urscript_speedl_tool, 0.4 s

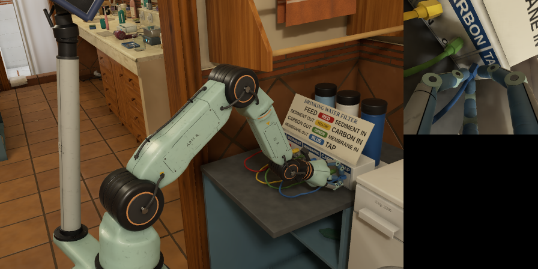R 408 719 1177, 80 45 39, 58 -44 -68, 13, tips 0 -11 146, 17 10 146, -11 5 148. Base. Camera 1487, -3 41 91, 100 7 0

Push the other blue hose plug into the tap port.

speedl(in_tool([-0.008, -0.004, -0.013, 0.00, 0.00, 0.00]), a=5)
rq_move(255)
set_thumb([0.000, -0.024, 0.013])
set_index([0.000, 0.000, 0.000])
set_middle([-0.012, -0.004, -0.003])
set_base([0.000, 0.000, 0.002])
